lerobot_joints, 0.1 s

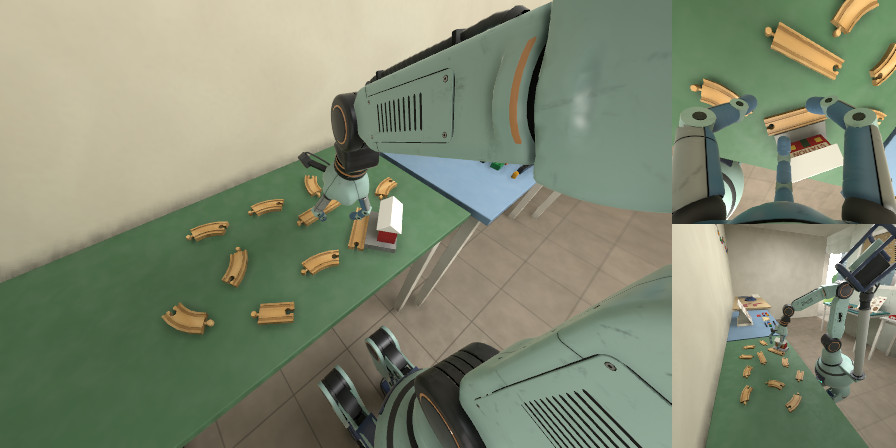R joints 13 -18 122 5 45 76, 385 -77 114, 29 -6 -95, -3 -100 6, 62, tips 0 -42 146, 32 18 146, -32 19 146. Torso joints 24. Base. Camera 83 163 504, 52 -40 -76, -61 -79 0
{"j1.pos": 13.4, "j2.pos": -18.4, "j3.pos": 122.4, "j4.pos": 4.7, "j5.pos": 44.9, "j6.pos": 76.0, "grip.pos": 43, "thumb_x.pos": 0.0, "thumb_y.pos": -42.4, "thumb_z.pos": 146.1, "index_x.pos": 31.7, "index_y.pos": 18.2, "index_z.pos": 146.1, "middle_x.pos": -32.3, "middle_y.pos": 18.6, "middle_z.pos": 145.8, "t1.pos": 24.2, "forward.pos": 0.0, "left.pos": 0.0, "turn_left.pos": 0.0}

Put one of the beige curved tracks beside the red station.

{"j1.pos": 9.7, "j2.pos": -22.4, "j3.pos": 127.5, "j4.pos": 4.1, "j5.pos": 38.9, "j6.pos": 57.2, "grip.pos": 47, "thumb_x.pos": 0.0, "thumb_y.pos": -41.8, "thumb_z.pos": 147.0, "index_x.pos": 36.2, "index_y.pos": 21.0, "index_z.pos": 146.8, "middle_x.pos": -36.1, "middle_y.pos": 20.5, "middle_z.pos": 146.5, "t1.pos": 24.2, "forward.pos": -0.1, "left.pos": -0.1, "turn_left.pos": 0.0}
